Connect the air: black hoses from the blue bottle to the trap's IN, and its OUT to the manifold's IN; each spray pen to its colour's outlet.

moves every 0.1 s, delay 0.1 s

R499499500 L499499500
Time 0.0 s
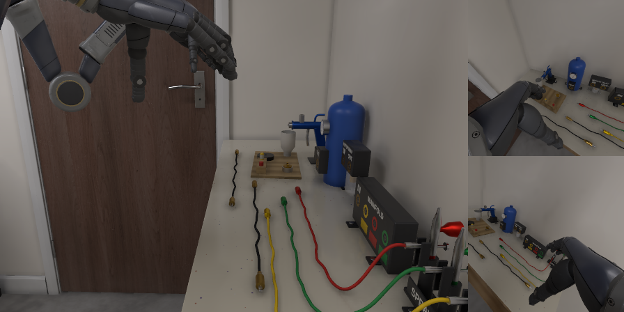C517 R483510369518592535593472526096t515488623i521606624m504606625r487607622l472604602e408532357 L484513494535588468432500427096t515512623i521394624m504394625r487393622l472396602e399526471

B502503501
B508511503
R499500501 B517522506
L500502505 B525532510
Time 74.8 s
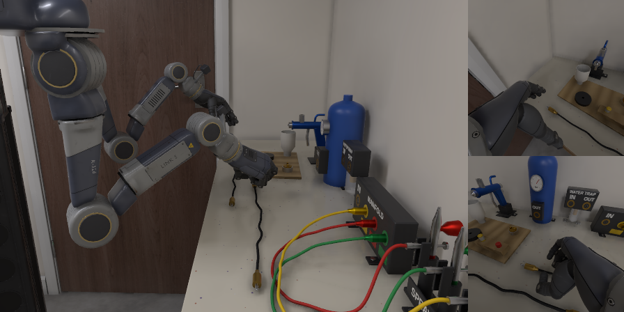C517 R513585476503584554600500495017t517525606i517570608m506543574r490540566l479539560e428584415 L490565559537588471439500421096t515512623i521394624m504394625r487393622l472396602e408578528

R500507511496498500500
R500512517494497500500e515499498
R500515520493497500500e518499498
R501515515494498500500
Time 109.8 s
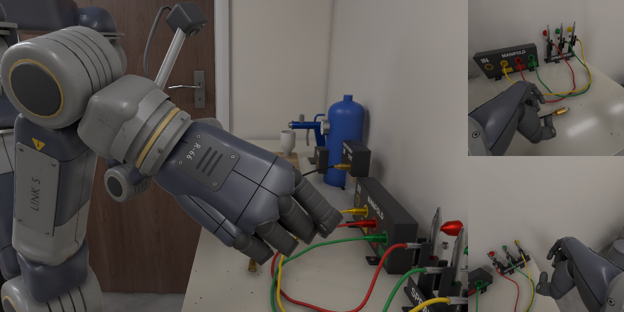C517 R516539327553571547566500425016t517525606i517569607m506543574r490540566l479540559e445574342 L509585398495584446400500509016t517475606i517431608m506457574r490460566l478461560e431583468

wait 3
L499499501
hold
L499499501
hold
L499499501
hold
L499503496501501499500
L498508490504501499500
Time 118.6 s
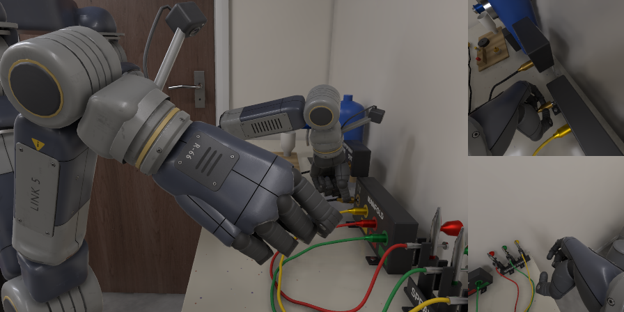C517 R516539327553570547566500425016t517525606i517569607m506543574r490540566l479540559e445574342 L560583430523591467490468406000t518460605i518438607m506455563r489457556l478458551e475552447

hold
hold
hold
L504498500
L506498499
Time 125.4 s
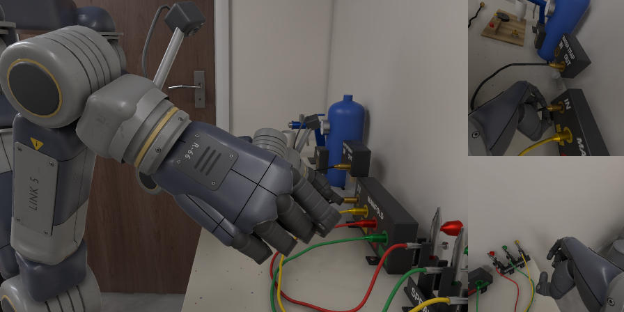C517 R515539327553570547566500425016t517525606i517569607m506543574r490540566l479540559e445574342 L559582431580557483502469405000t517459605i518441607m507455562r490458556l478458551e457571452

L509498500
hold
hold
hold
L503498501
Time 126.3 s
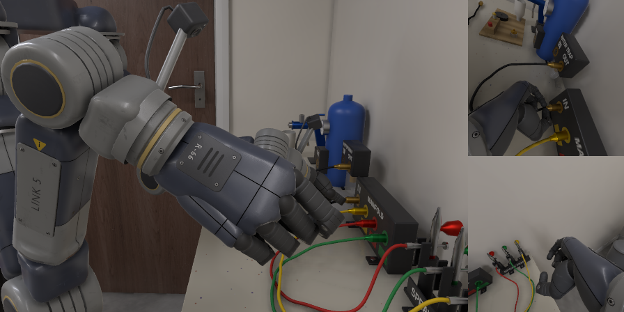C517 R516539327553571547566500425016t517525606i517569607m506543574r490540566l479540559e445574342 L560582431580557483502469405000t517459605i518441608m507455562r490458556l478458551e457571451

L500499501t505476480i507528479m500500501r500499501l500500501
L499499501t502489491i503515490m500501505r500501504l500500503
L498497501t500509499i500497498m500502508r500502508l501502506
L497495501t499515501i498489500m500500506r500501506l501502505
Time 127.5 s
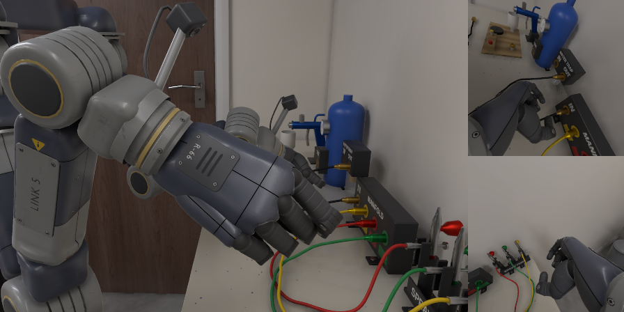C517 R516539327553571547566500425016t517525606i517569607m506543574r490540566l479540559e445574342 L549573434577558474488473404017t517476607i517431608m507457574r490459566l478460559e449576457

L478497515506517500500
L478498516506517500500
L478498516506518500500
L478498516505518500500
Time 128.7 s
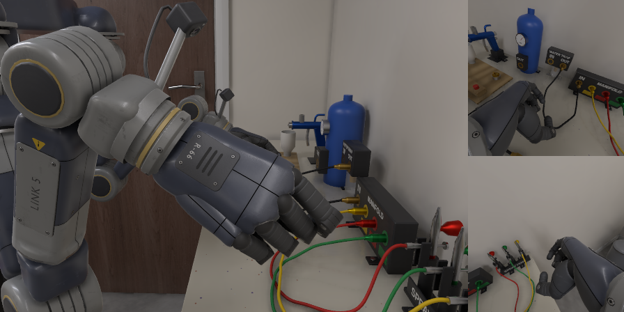C517 R516539327553571547566500425016t517525606i517569607m506543574r490540566l479540559e445574342 L520572452541570442422494438017t517475606i517431608m507457575r490460566l479461560e416584470

L480505513506518500500
L481509512506518500500
L482512512506518500500
L483514512506518501500
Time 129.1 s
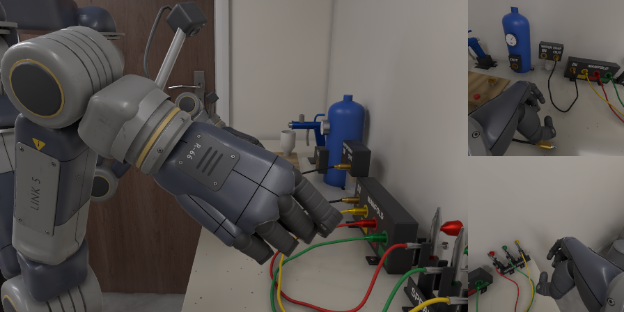C517 R516539327553571547566500425016t517525606i517569607m506543574r490540566l479540559e445574342 L510575458523576439407499464017t517475606i517431608m507457575r490460566l479461560e412583469

L483516511506517501500
L484516511505517500500
L485514510505516500500
L487511508504513500500
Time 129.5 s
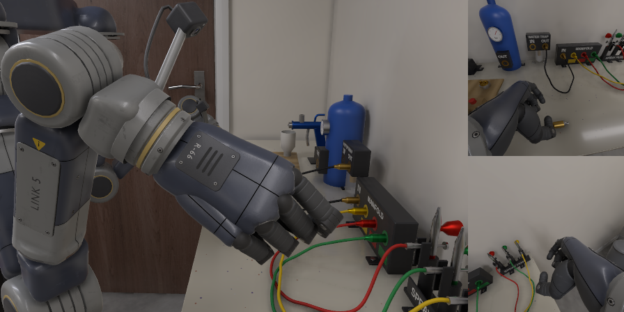C517 R516539327553571547566500425016t517525606i517569607m506543574r490540566l479540559e445574342 L502582463507581442401500489017t517475606i517431608m507457575r490460566l479461560e412583468

L491507506503509500500
L494505504502506500500
hold
hold
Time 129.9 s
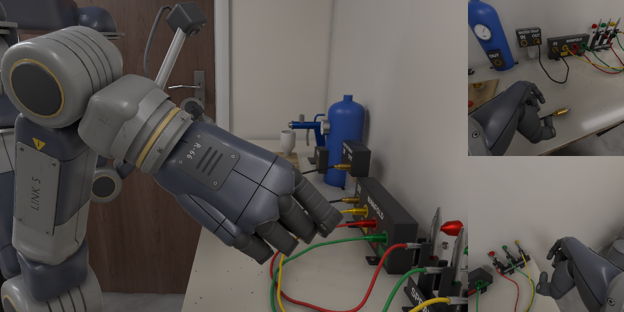C517 R516539327553571547566500425016t517525606i517569607m506543574r490540566l479540559e445574342 L498585466500583445400501502017t517475606i517431608m507457575r490460566l479461560e413583467

hold
hold
hold
L499500500
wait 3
L499503495502501500500
L499507489505501500500
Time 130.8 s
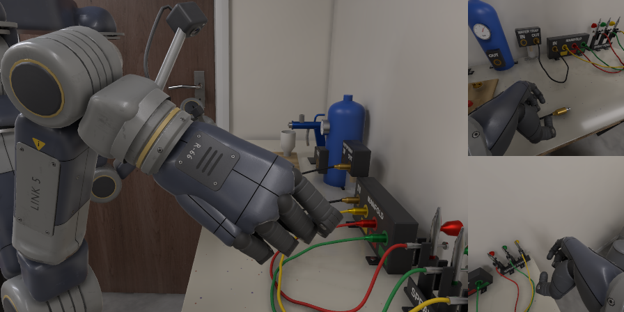C517 R516539327553571547566500425016t517525606i517569607m506543574r490540566l479540559e445574342 L498586465499584445400500502017t517475606i517431608m507457575r490460566l479461560e413583467

L498512483507500500500
L498516481508500500500
L498516485507501500500
L499513491
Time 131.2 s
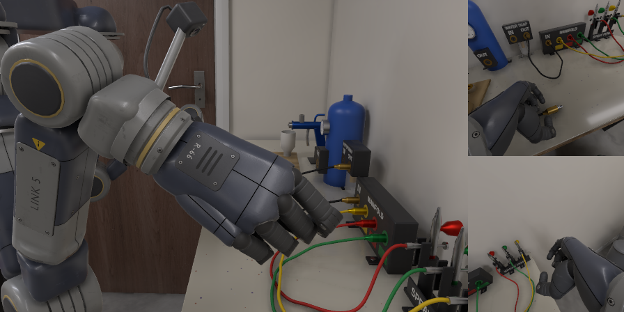C517 R516539327553571547566500425016t517525606i517569607m506543574r490540566l479540559e445574342 L498592458498589454400500503017t517475606i517431608m507457575r490460566l479461560e407583468

L499510497501500500500
L499506500
L499503500
Lm499500500
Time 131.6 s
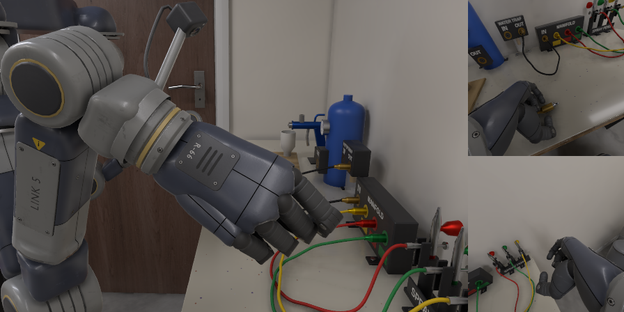C517 R516539327553571547566500425016t517525606i517569607m506543574r490540566l479540559e445574342 L498595457498590456400500503017t517475606i517431608m507457574r490460566l479461560e404582468

hold
L499502500500500500500
Lt500496500i500504500
Lt500495500i500505500
hold
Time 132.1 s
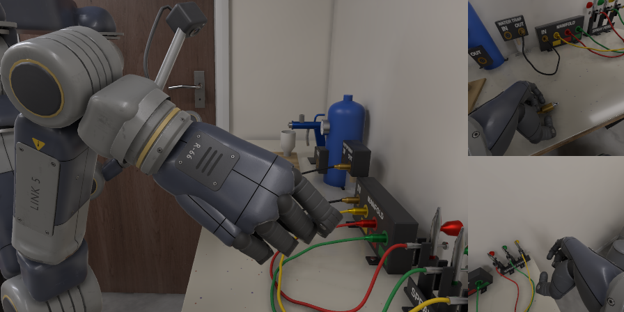C517 R516539327553571547566500425016t517525606i517569607m506543574r490540566l479540559e445574342 L498595457499590457400500503016t517475606i517431607m506457574r490460566l479461560e404582468

Li501505500
L499501501
Lt500498500i501505500
Lt500498500i500505500
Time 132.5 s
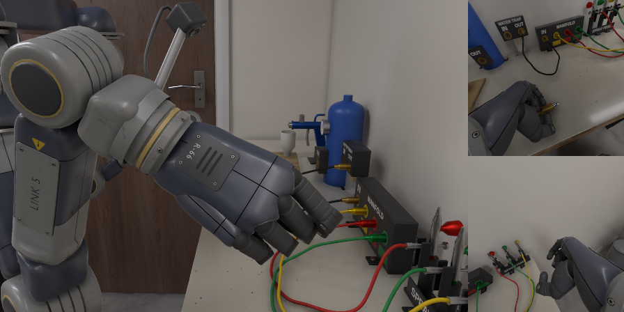C517 R516539327553571547566500425016t517525606i517569607m506543574r490540566l479540559e445574342 L498595457498590457400500503008t518471606i518437608m506457574r490460566l479461560e404582468

Lt500497500i500505500
Lt500497500i499500500
Li500499500
Lt501490495i502511494m500500499r500499499l500500499
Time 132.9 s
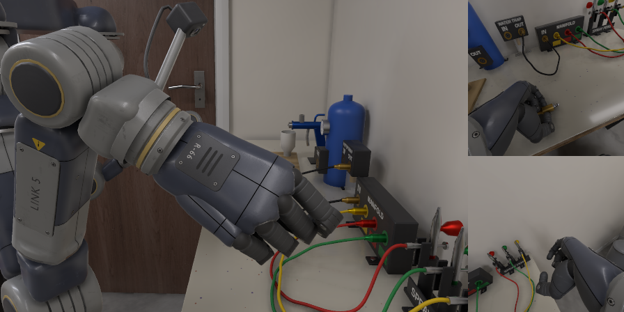C517 R516539327553571547566500425016t517525606i517569607m506543574r490540566l479540559e445574342 L498595457499590457400500503004t518468606i518441608m506457574r490460566l479461560e404582468

Lt503479488i505522486m501500497r500500497l500500497
Lt503476484i506524482l501500497
Lt502480488i504520487m500500497r500500497
L499500500t502482491i504517490m500500497r500500497l501499497
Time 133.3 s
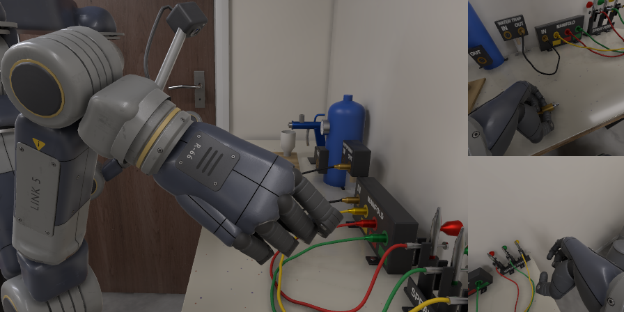C517 R516539327553571547566500425016t517525606i517569607m506543574r490540566l479540559e445574342 L498595457498590457400500503001t518466605i519443606m507457571r490460564l479461557e404582468

Lt501487494i503514493m500500497
L499500500t501485492i503515491m500500497r500500497l500500498
Lt502482490i504518489m500500497r500499497l500500498
L499499500t503479487i505521486m500500497l500500498
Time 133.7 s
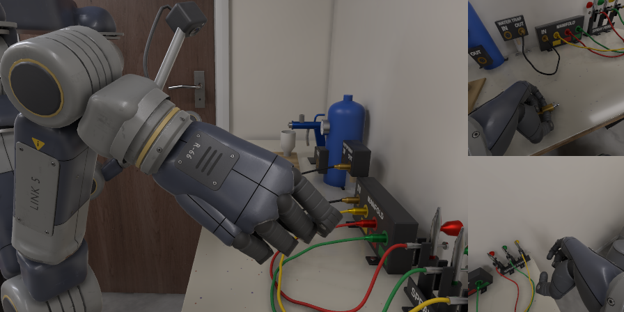C517 R516539327553571547566500425016t517525606i517569607m506543574r490540566l479540559e445574342 L498595457499590456400500503001t518466606i518443607m507457568r490460561l479460555e404582468

L499498500t503476484i505523483m500500497r500499497l500499498
L499495500i505523484m500499498
L500490500500499500500t502481488i504519487m500499498r500499498l500499498
L500486500500496501500t502485492i503516491m500499498r500499498
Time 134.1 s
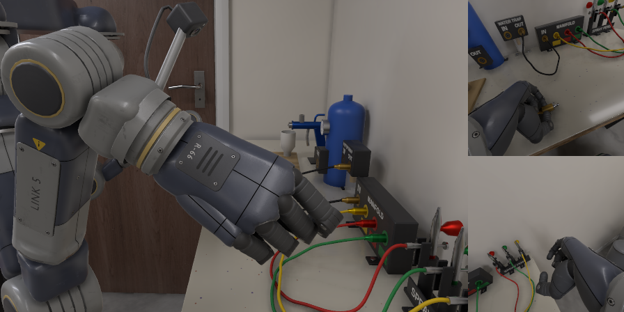C517 R516539327553571547566500425016t517525606i517569607m506543574r490540566l479540559e445574342 L498595457498590456400499503001t518465605i519443607m507457564r490459557l478460552e404582468

L502482498499493502500t502487493i503514492m500499498l500499499
L507478497499490502500m500499499r499498499
L513476493499486503500
L519476489498484503500
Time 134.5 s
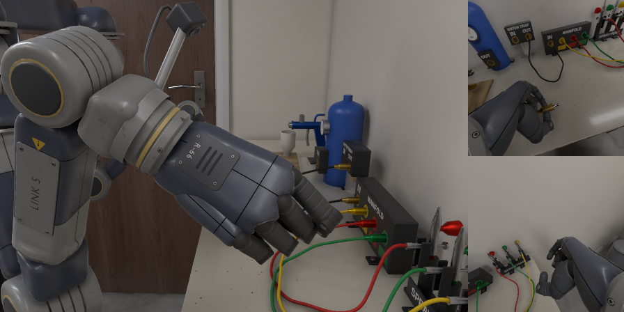C517 R516539327553571547566500425016t517525606i517569607m506543574r490540566l479540559e445574342 L499588456500590456400498495001t518465606i518442608m507455562r490458555l478459550e409583469

L525477486498483503500t501485492i503516490m500500501
L529479484498482503500t502482489i504519487
L530479483498482504500t501485492i503516490
L530479483498482504500t502482490i503519487
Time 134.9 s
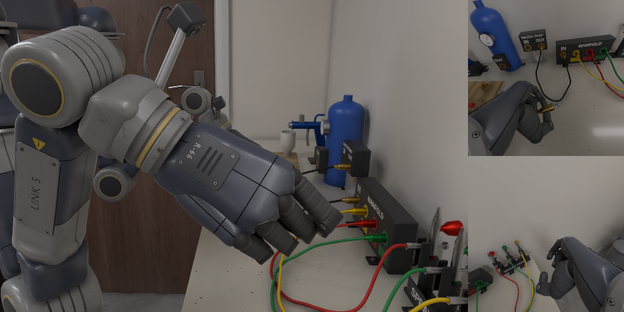C517 R516539327553571547566500425016t517525606i517569607m506543574r490540566l479540559e445574342 L511577450508589454406492468002t518465605i519442608m507455562r490457555l478458550e425584470

L530479483498482503500t503479487i504521484
L530479483498482503500
L530479485499482503500
L529480487499483503500t503483490i504518488
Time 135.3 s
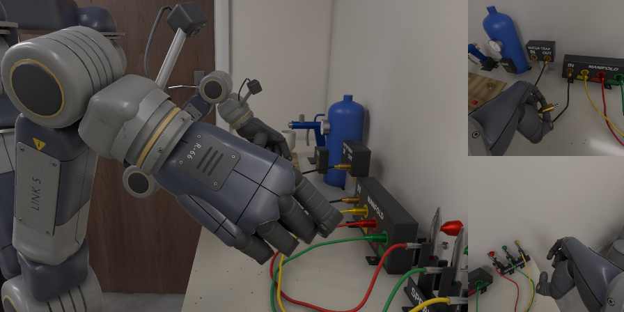C517 R516539327553571547566500425016t517525606i517569607m506543574r490540566l479540559e445574342 L525568443515588455418485444001t518465605i519443608m507455562r490457555l478458550e446579466

L525485496498483503500t502486493i503515491
L521491506498482503500t502487493i503514491
L517498518498482503500
L513503527498483503500
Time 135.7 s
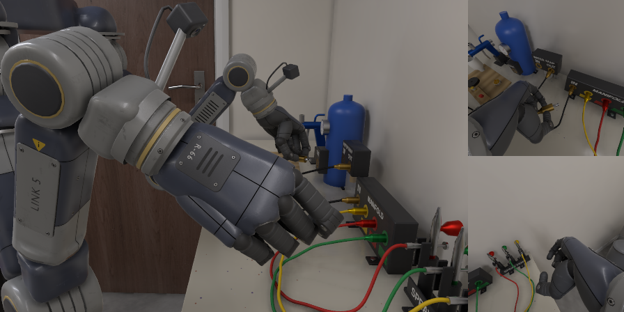C517 R516539327553571547566500425016t517525606i517569607m506543574r490540566l479540559e445574342 L536562440521588458434481427002t518466606i518442608m507455562r490457555l478458550e460571460

L511507535498483503500
L509509538498482504500
L509510536498482504500
L510509532498482503500
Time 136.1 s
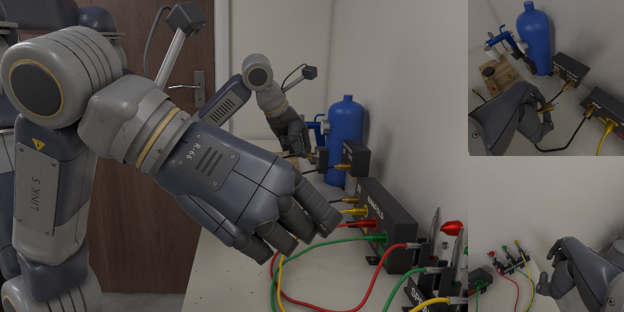C517 R516539327553571547566500425016t517525606i517569607m506543574r490540566l479540559e445574342 L542565454528588462460475412002t518466605i519442608m507455562r490457555l478458550e463569461

L512509525499482503500
L513509517499483503500
L513508509499485503500
L512506503499488502500
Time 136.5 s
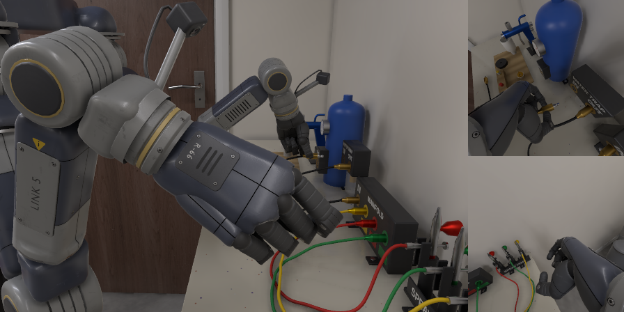C517 R516539327553571547566500425016t517525606i517569607m506543574r490540566l479540559e445574342 L548569465533589468486471405002t518466605i519442608m507455562r490457555l478458550e467566461

L509504500499491501500
L505502500499494501500
L502501501
hold
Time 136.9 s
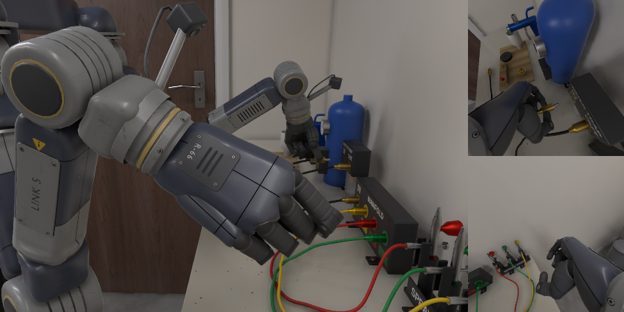C517 R516539327553571547566500425016t517525606i517569607m506543574r490540566l479540559e445574342 L552571466535589472500470405002t518466605i519442608m507455562r490457555l478458550e470562460

hold
hold
L502499500
L505499501
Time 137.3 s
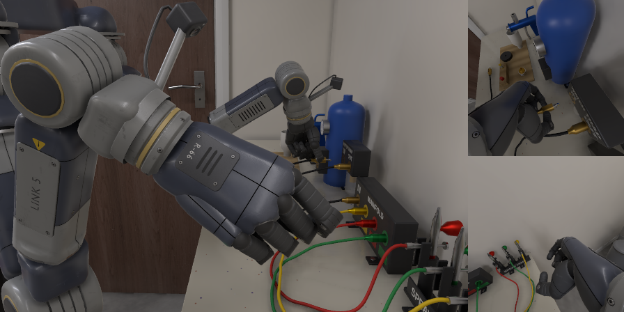C517 R516539327553571547566500425016t517525606i517569607m506543574r490540566l479540559e445574342 L553572466535589472501469405002t518466605i519442608m507455562r489457555l478458550e471562460

L509499501500501501500
L512499501
L512498501500501501500
L511498502
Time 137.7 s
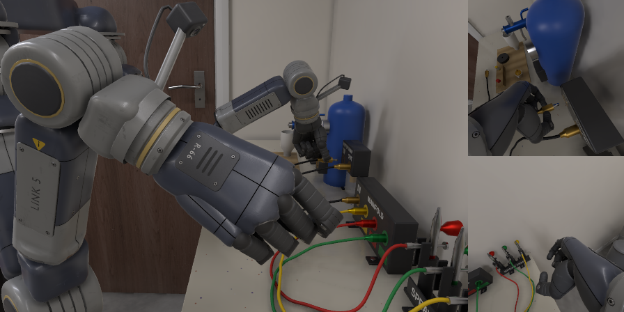C517 R516539327553571547566500425016t517525606i517569607m506543574r490540566l479540559e445574342 L557571466533590471501469405002t518466605i519442608m507455562r489457555l478458550e473559460

L509499501500501500500
L507499500
L504499500
L503499500t501487494i503515490
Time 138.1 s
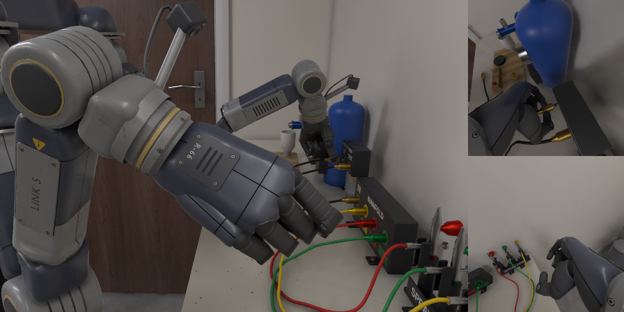C517 R516539327553571547566500425016t517525606i517569607m506543574r490540566l479540559e445574342 L561571467532590471500469405002t518465605i518442608m507455562r490457555l478458550e476556460

Lt502484492i504518488
L502499500t502481490i504520486
Lt503478487i505522483
Lt504476484i506524480
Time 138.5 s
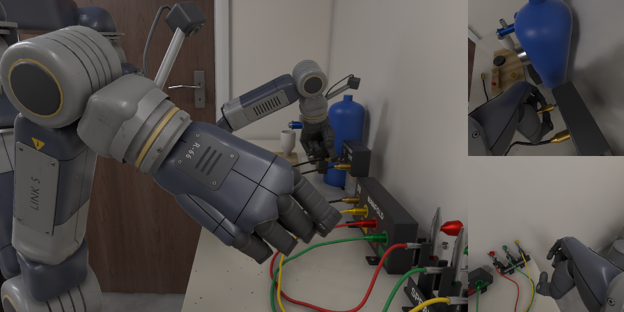C517 R516539327553571547566500425016t517525606i517569607m506543574r490540566l479540559e445574342 L562571467532590471500469405001t517465605i519442608m507455562r490457555l478458550e477556460

Lt505473482i507526478
Lt505472481i507527477
hold
L503498499
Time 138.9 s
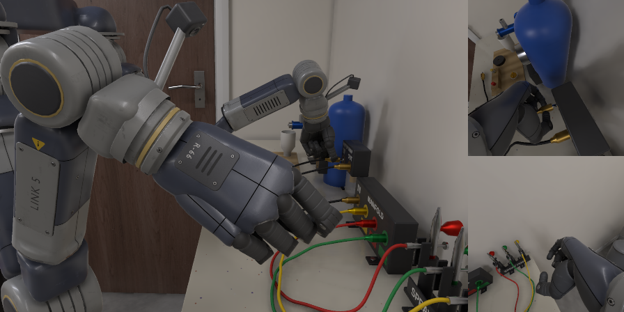C517 R516539327553571547566500425016t517525606i517569607m506543574r490540566l479540559e445574342 L562571467533590471500469405001t517464605i518442607m507455562r489457555l478458550e477556460

L505498498
L506497498
L506497497
L504497497
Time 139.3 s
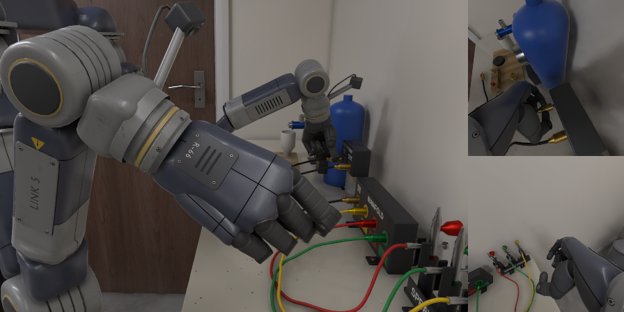C517 R516539327553571547566500425016t517525606i517569607m506543574r490540566l479540559e445574342 L563571467532590471500469405001t516464605i518441607m507455562r489457555l478458550e477554460

L504498496
L505499497
hold
L506498498t507475482i508529476
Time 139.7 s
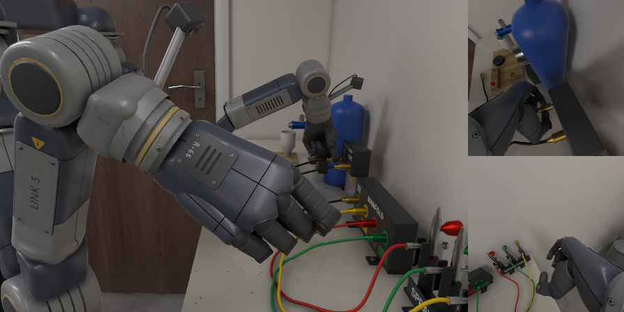C517 R516539327553571547566500425016t517525606i517569607m506543574r490540566l479540559e445574342 L563571466532590471501469405000t516463605i518440607m507455562r489457555l478458550e478554459

hold
L503498499
L500498500
hold
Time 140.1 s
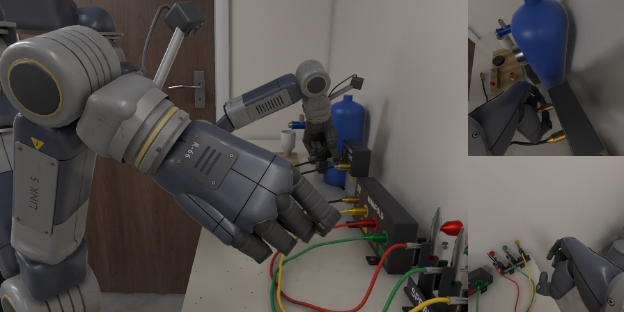C517 R516539327553571547566500425016t517525606i517569607m506543574r490540566l479540559e445574342 L563571466533590471500469405000t516463605i518441607m507455562r489457555l478458550e478554459

hold
hold
L501498499t505480488i506524484
L501498499500500499500t502493497i502509496
L500498499500500498500t500501500i500500501
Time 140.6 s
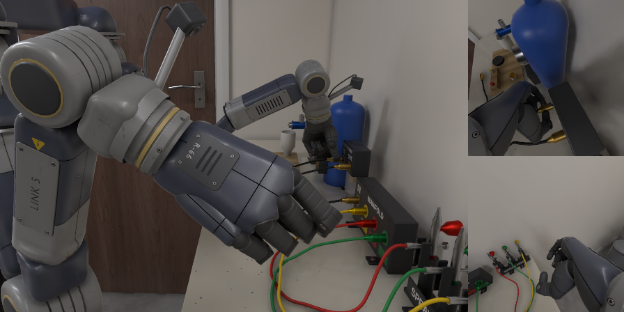C517 R516539327553571547566500425016t517525606i517569607m506543574r490540566l479540559e445574342 L563571466532590471500469405000t517463605i518441607m507455562r490457555l478458550e477554459

L499499499500499496500t500502500i500498500
L496500500500497491500t500503501i500498499
L492501500500495485500t500503500i500498499
L490501501500494483500e474527504
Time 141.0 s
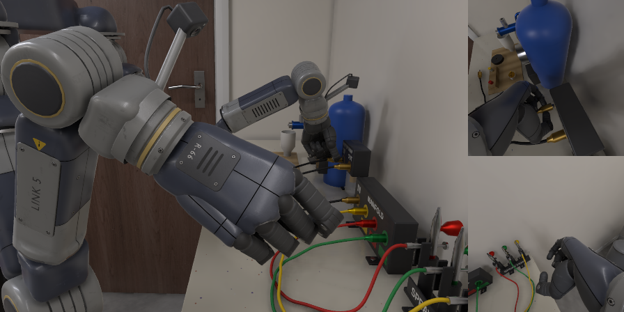C517 R516539327553571547566500425016t517525606i517569607m506543574r490540566l479540559e445574342 L563571466540587472500469405005t517466606i518438608m507455562r489457555l478458550e475558459

L490501502500494482500t500501499i499498499
L491501502500493482500i500499500m500500501r500501501l500500501
L492502501500493482500t501501500m500501505r500502504l501503503
L494501500500494482500t501502501i500500501m500502507r501503505l500501504
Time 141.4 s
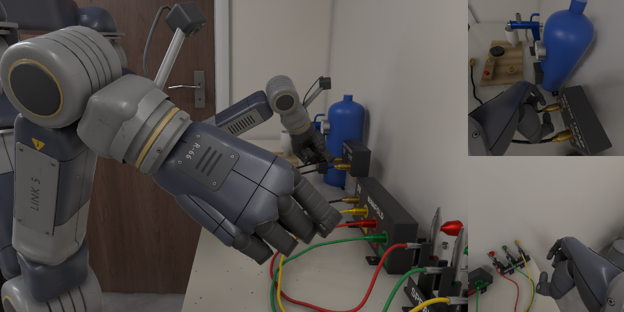C517 R516539327553571547566500425016t517525606i517569607m506543574r490540566l479540559e445574342 L560571467564573477501469405008t517468605i518436607m507455563r490457556l478458551e463569461

L497501500500494483500m500502508r500501506l501502504
L499500500500496490500m500500506l501501505
L499500500500499496500m500499504r500500502
Lr500500503l500499503
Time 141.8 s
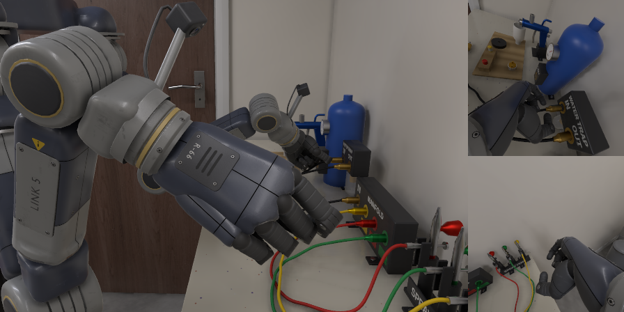C517 R516539327553571547566500425016t517525606i517569607m506543574r490540566l479540559e445574342 L560571467580557483502469405008t518470606i518436608m507457572r490459562l479461556e454575461

Lm500500502r500500504l500500502
Lr500500504
Lr500500504
Lm499500501
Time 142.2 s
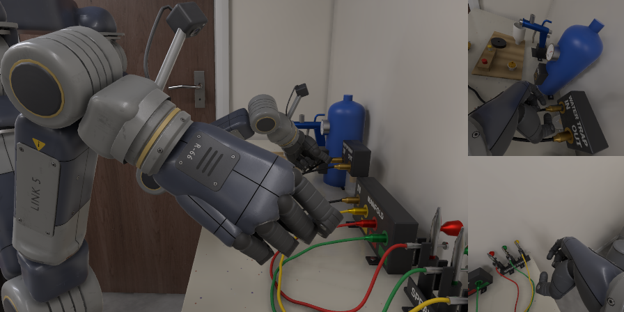C517 R516539327553571547566500425016t517525606i517569607m506543574r490540566l479540559e445574342 L560571467581557483502469405009t518470606i518436608m507457574r490460566l479461559e453575461

L500500502
hold
Lr500500499
L499500501
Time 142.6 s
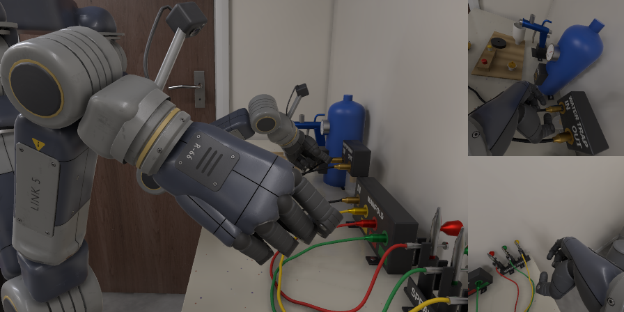C517 R516539327553571547566500425016t517525606i517569607m506543574r490540566l479540559e445574342 L560571467581557483502469405009t518470606i518436608m506457574r490460568l479461559e453575462

hold
Lr500500499
Lt500495500i500505500
L498500500r500500499
Li501505500
Li501505500
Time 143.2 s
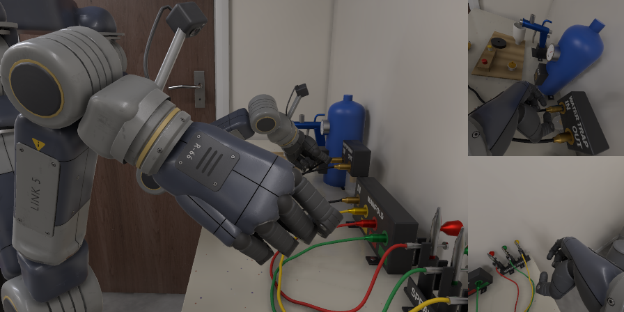C517 R516539327553571547566500425016t517525606i517569607m506543574r490540566l479540559e445574342 L559571467581557483502469405004t518467606i518439608m506457574r490460566l479461559e453575462

L499500501499500500500t500499500i501505500
Lt500499500i500505500
L499499501500500500500t500498500i500505499m501500500
Lt500497500i500500499
